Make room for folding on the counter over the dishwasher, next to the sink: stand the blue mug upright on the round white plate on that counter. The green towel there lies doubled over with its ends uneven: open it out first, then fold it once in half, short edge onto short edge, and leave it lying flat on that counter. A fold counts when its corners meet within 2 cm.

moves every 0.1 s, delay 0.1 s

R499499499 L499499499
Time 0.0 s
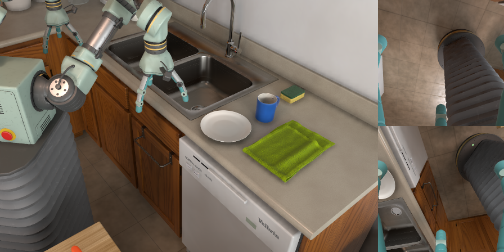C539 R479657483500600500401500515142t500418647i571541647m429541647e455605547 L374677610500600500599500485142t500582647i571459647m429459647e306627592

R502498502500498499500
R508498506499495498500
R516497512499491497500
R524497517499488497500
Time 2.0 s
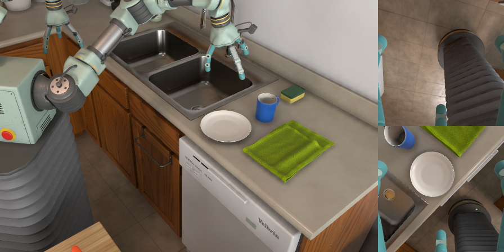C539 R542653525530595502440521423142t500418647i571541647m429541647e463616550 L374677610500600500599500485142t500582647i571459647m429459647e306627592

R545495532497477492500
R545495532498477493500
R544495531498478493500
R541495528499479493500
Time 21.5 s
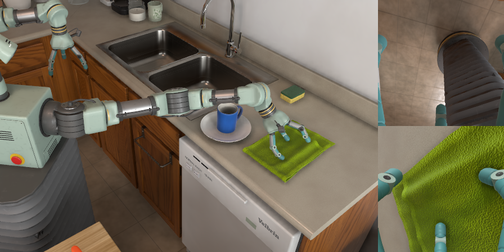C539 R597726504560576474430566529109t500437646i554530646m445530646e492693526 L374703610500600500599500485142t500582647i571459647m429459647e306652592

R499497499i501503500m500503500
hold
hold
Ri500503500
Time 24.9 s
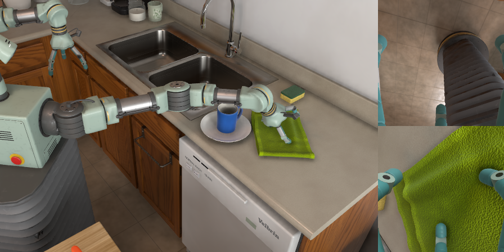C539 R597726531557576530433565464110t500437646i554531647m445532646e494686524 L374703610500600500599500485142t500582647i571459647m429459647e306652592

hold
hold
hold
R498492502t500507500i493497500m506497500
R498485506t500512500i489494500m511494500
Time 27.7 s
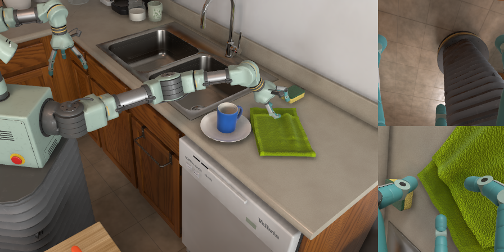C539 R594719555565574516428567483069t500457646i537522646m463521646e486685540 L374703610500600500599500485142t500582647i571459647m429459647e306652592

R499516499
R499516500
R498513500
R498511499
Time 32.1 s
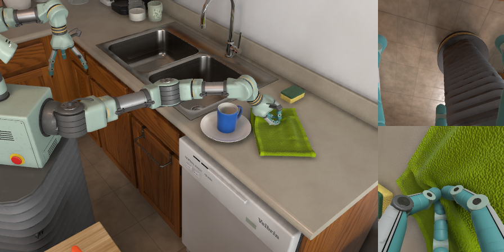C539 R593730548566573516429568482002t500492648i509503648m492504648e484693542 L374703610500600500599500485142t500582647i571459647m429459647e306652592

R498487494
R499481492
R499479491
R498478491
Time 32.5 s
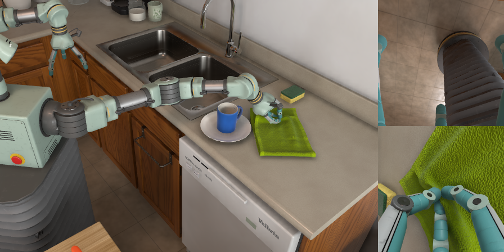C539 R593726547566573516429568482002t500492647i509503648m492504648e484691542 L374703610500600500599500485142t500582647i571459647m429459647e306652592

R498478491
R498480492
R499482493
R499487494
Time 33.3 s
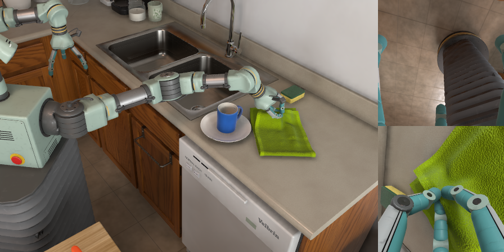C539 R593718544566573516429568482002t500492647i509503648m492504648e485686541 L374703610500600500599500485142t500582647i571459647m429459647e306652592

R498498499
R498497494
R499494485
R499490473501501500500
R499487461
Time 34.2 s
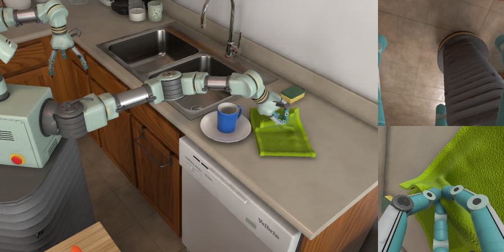C539 R593713524566574515428567484002t500492647i509503648m492504648e488682536 L374703610500600500599500485142t500582647i571459647m429459647e306652592

R500493433499504502500
R499496432500504502500
R499499431500504502500
R499501431500504502500
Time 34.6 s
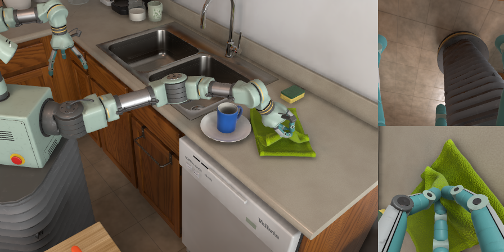C539 R592712502564576512426565487002t500492647i509503648m492504648e493680526 L374703610500600500599500485142t500582647i571459647m429459647e306652592

R500503432499504502500
R500505433499503502500
R500509435500503502500
R499512438500503502500
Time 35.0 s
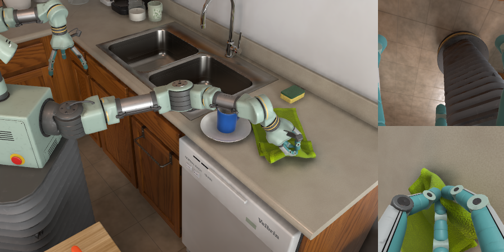C539 R592714480563577509423563489002t500492647i509503648m492504648e497679512 L374703610500600500599500485142t500582647i571459647m429459647e306652592

R499515442500504502500
R499517446500504502500
R499517451
R499516456500502501500
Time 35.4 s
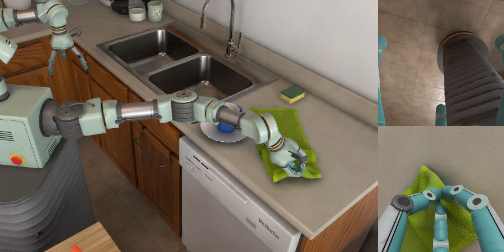C539 R592720462561579506421561493002t500492647i509503648m492504648e499681498 L374703610500600500599500485142t500582647i571459647m429459647e306652592

R499516461500502501500
R499515464
R499514468
R499513472500501500500
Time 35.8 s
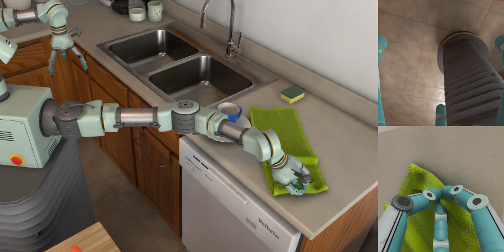C539 R592725450560580505421561494002t500492647i510503648m492504648e499683488 L374703610500600500599500485142t500582647i571459647m429459647e306652592

R499509479
hold
hold
R498499498
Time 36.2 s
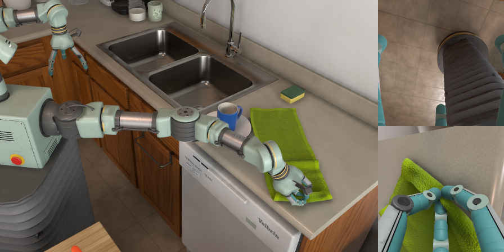C539 R592728445560580505421561494002t500492647i510503648m492504648e499684483 L374703610500600500599500485142t500582647i571459647m429459647e306652592

hold
hold
hold
Rt500527482i466482471m534481470
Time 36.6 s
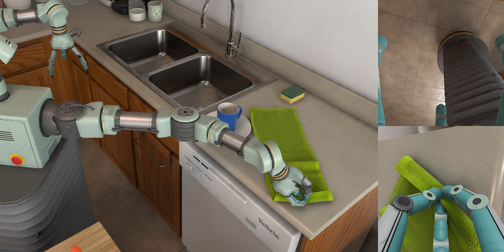C539 R592728445560580505421561494002t500492647i510503648m492504648e499684483 L374703610500600500599500485142t500582647i571459647m429459647e306652592

Rt500512490i480490484m520489483
Rt500489498i504505496m495503496
Rt500479499i518513498m480512498
Rt500475501i520515500m478514500
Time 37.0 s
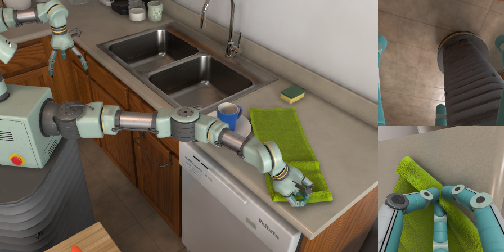C539 R592728444560580505421561494016t500482645i514507645m487507645e499684483 L374703610500600500599500485142t500582647i571459647m429459647e306652592

Rt500483501i517511501
Rt500494501i507504501m493504501
Rm499501500
Rt500501500
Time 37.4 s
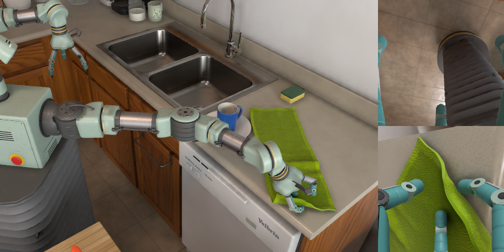C539 R592728444560580505421561494052t500466647i529517646m471517647e499684483 L374703610500600500599500485142t500582647i571459647m429459647e306652592

Ri499499500
hold
hold
R498496499
R498490499
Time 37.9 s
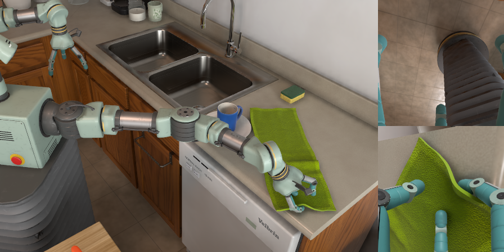C539 R592728445560580505421561494050t500467647i529516647m471517646e499684483 L374703610500600500599500485142t500582647i571459647m429459647e306652592

R499483500
R499479502500501499500
R501479508500502498500
R504484518500505494500
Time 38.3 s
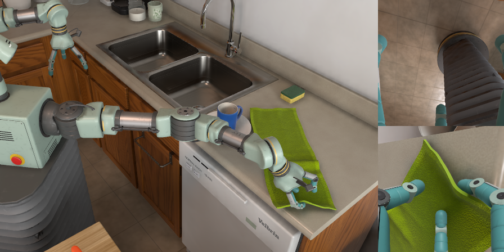C539 R592723445561579504421561495050t500467647i529516647m471517646e499683483 L374703610500600500599500485142t500582647i571459647m429459647e306652592

R506489529499508491500
R508492540500511488500
R509494545499512487500
R509495546499513486500
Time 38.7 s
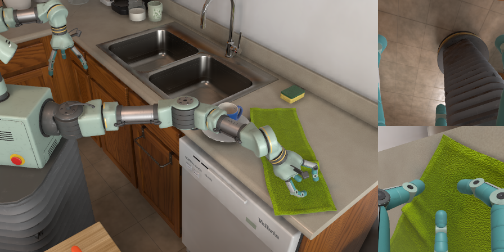C539 R596720456570571497429570502050t500467647i529516647m471517646e499682501 L374703610500600500599500485142t500582647i571459647m429459647e306652592

R508498543499512488500
R507505535500509491500
R505511527500506494500
R504518519
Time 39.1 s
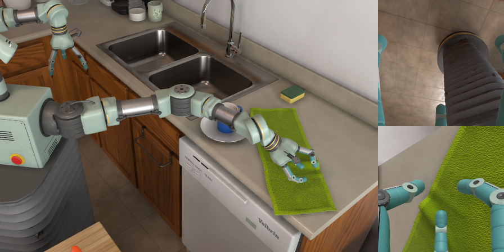C539 R599720469577563488438578509050t500467647i529516647m471517646e496684516 L374703610500600500599500485142t500582647i571459647m429459647e306652592

R503519511
R503515497
R503509483
R503504471
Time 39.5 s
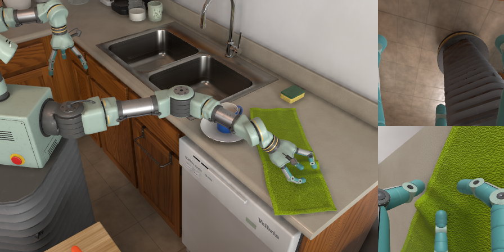C539 R601726470578562487439579510050t500467647i529516647m471517646e496686516 L374703610500600500599500485142t500582647i571459647m429459647e306652592

R503501466
R502499463
R501498463
R501498463
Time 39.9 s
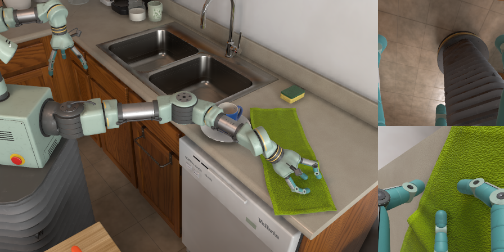C539 R602727459578562487439579510050t500467647i529516647m471517646e498687506 L374703610500600500599500485142t500582647i571459647m429459647e306652592

R501496464t500496500i503502500m497502500
R501491467
R500485473500499501500i503502500
R495480483501497505500m499500500
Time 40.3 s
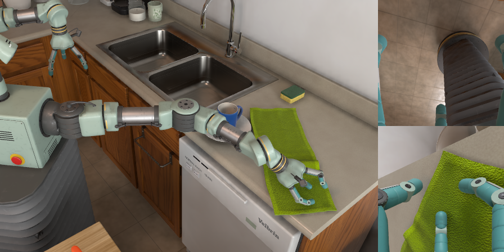C539 R602725448577562487439578509057t500463647i531518647m468519646e499687496 L374703610500600500599500485142t500582647i571459647m429459647e306652592

R490478492501495510500
R484480498501492515500
R481484500501491518500
R481489499501491517500
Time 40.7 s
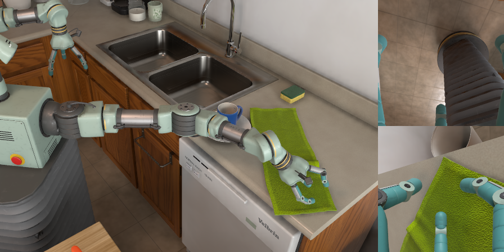C539 R599719447569572493428569505058t500463647i532518647m468518646e499685488 L374703610500600500599500485142t500582647i571459647m429459647e306652592

R483493499501493515500
hold
hold
R496498500
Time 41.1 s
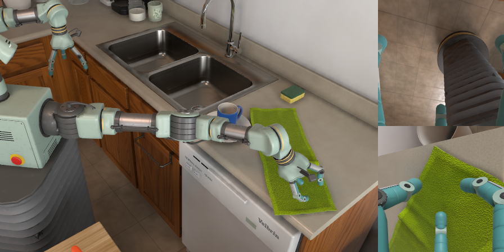C539 R595718447559581498419559502058t500463647i532518647m468518646e499684480 L374703610500600500599500485142t500582647i571459647m429459647e306652592

hold
hold
R499504497501496498500
R500511496501493496500
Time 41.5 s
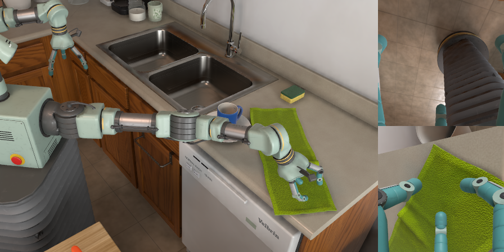C539 R594719447559581499419559501058t500463647i532518647m468518646e499684480 L374703610500600500599500485142t500582647i571459647m429459647e306652592

R501516494501490494500
R501518496501490494500
R500516497
R499514498
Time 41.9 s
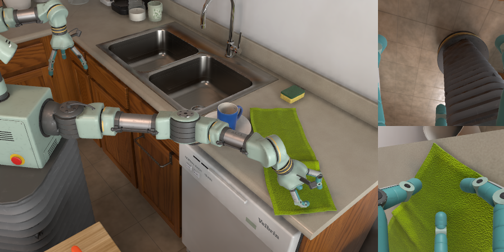C539 R595724446563577506423564493058t500463647i532518647m468518646e499685480 L374703610500600500599500485142t500582647i571459647m429459647e306652592

R499511499
R498509499
hold
R498502499
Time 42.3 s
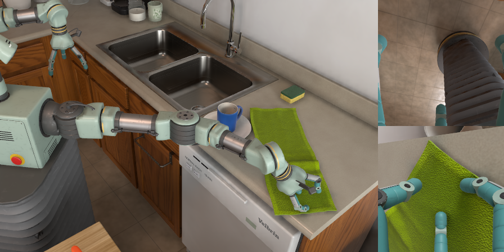C539 R595728445564577507424564493058t500463647i532518647m468518646e499685480 L374703610500600500599500485142t500582647i571459647m429459647e306652592

hold
hold
Rm500501500
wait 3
R499500499i500502501
hold
R498500499t500502500i497500500m503499500
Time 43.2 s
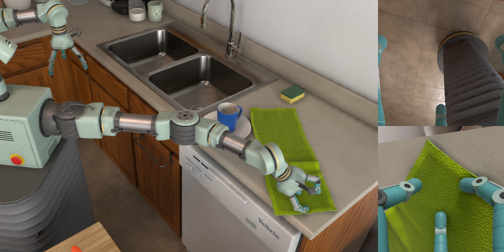C539 R595728445564577506423564493057t500463647i532517647m468518646e499685479 L374703610500600500599500485142t500582647i571459647m429459647e306652592

Rt500509498i490495497m511495497
R498501500t500502500i499500500m502500500
R497500500t500508498i489495497m510495497
Rt500501501i499500502m500500502
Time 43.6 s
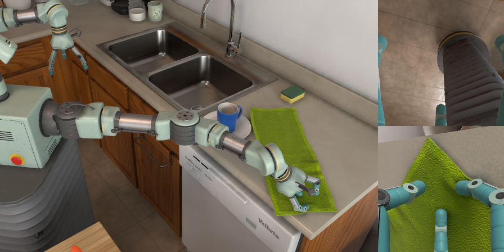C539 R595729445564577506423564493044t500469646i526514645m474515645e499685480 L374703610500600500599500485142t500582647i571459647m429459647e306652592

R496499499t500505499i495498499m505497499
R497500499t500511497i487493495m513493495
R497500499t500500501i499500500m500500501
R497500499t500505499i493496498m506497498
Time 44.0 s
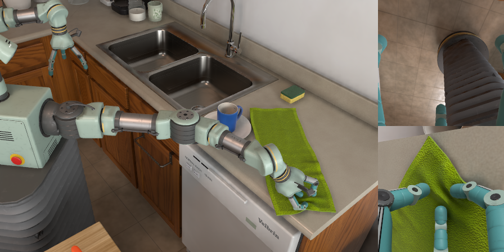C539 R595729445564577506423564493025t500477644i516509643m483510643e499685481 L374703610500600500599500485142t500582647i571459647m429459647e306652592

Rt500498502i504502503m496502503
R496499499t500502501i501500503m500500502
Rt500501502i502501503
R497500499t500503500i498499501m502499501
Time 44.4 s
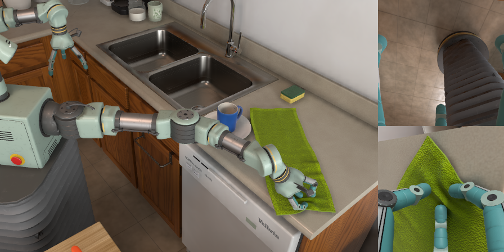C539 R594730445564577506424564493027t500477646i518510646m481510646e499685482 L374703610500600500599500485142t500582647i571459647m429459647e306652592

R497501499t500503500i499501500m501500500
Rt500508497i490495496m509495496
R497500499t500503501i498500501m502500501
R497500499t500503501i498500502m502500502
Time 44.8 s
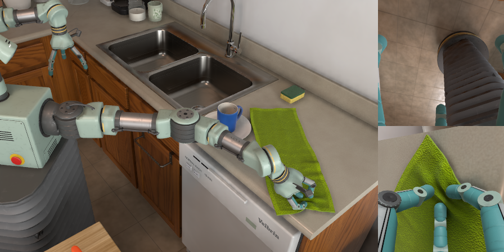C539 R594730445564577506424564493015t500483645i513506645m486507644e499685482 L374703610500600500599500485142t500582647i571459647m429459647e306652592

Rt500502501i499500502m501500502
R497500499t500505500i497499501m503499501
R497500499t500505500i497499501m504499501
R497500499t500505500i496499500m504499500
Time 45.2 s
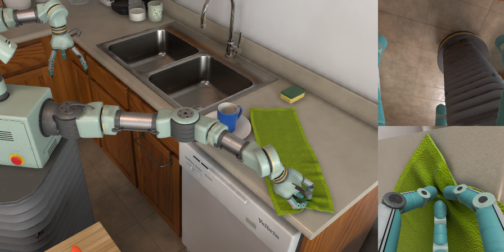C539 R593730445564577506424564493009t500487647i511505646m488505647e499685483 L374703610500600500599500485142t500582647i571459647m429459647e306652592

R497500499t500505500i495499500m505499500
Rt500505500i495499500m505499500
Rt500505500i494499500m506499500
R498500499t500505500i493499499m507498499
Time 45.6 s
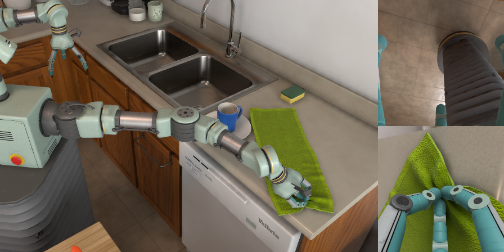C539 R593730445564577506424564493002t500492647i509502648m490503648e499685484 L374703610500600500599500485142t500582647i571459647m429459647e306652592

Rt500506500i492498499m508498499
R499501499t500507499i491498498m504500498
Rt500513493i482493489m519492489
Rt500523484i469485476m531485477
Rt500529478i462481466m537482468
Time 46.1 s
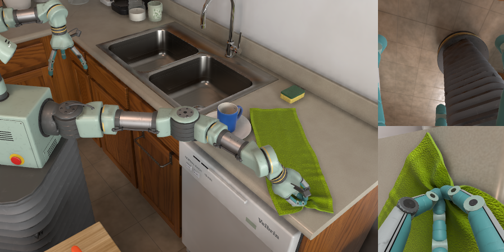C539 R592731445564577506424564493000t500496647i508501649m492502647e499685484 L374703610500600500599500485142t500582647i571459647m429459647e306652592

Rt500529479
Rm536482469
R499498499
R500493499
R501487499500499500500
R500483499
R498482499
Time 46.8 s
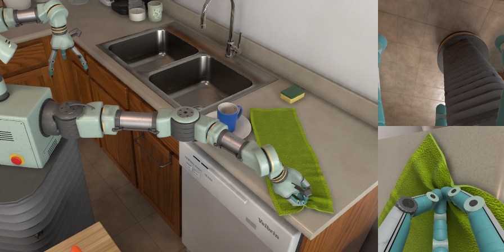C539 R593729445564577507423564492000t500496647i506503648m494503647e499685483 L374703610500600500599500485142t500582647i571459647m429459647e306652592

R497485499t500528480
hold
hold
hold
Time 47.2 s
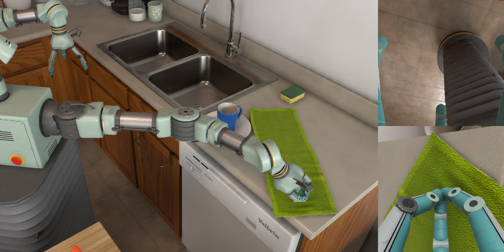C539 R593725445564577507424564492000t500496647i506503648m494503647e499684483 L374703610500600500599500485142t500582647i571459647m429459647e306652592

Rt500503498i494497496m506497497
Rt500502499i495498497m505498498
Rt500502498
Ri493498496
Rt500502498i495499497m505499497
Ri494498497m506499497
Rt500503497i493498496m507498496
Rt500504497i492497496
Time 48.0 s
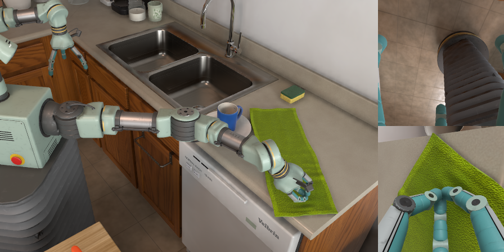C539 R593725445564577507424564492000t500494646i507503648m492503648e499684483 L374703610500600500599500485142t500582647i571459647m429459647e306652592

Rt500500499i496499497m504500498
R499498499t500486501i509507500m491507500
R500498499500501499500t500471501i522515500m478515500
R501498498t500470500i526516500m474516500
hold
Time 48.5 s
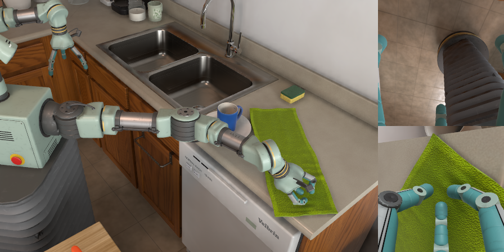C539 R593725445564576506424564493043t500468647i524515648m476515648e499685483 L374703610500600500599500485142t500582647i571459647m429459647e306652592

R501498499i510505499
R500497498500501500500
R501497498m499500500
R500497498500501499500
